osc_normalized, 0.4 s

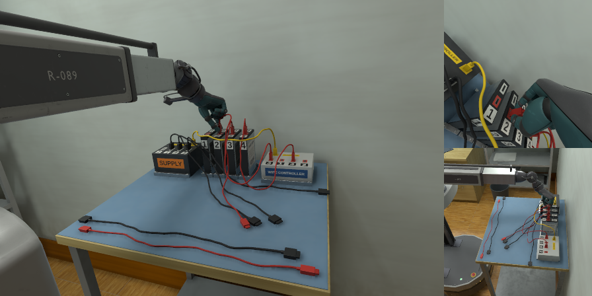R 820 0 170, 2 -33 -95, 99 -11 6, 0, tips 13 39 122, 15 64 122, 7 32 70, -8 29 64, -17 31 57. Base. Camera 1 -329 386, 88 35 -31, 34 -94 -9

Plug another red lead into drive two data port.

[0.003, 0.005, -0.030, -0.005, -0.048, -0.089, 1.00, 0.024, 0.108, -0.082, 0.027, -0.113, -0.057, 0.000, 0.000, 0.000, 0.000, 0.000, 0.000, -0.006, 0.000, 0.003, 0.000, 0.000, 0.000]
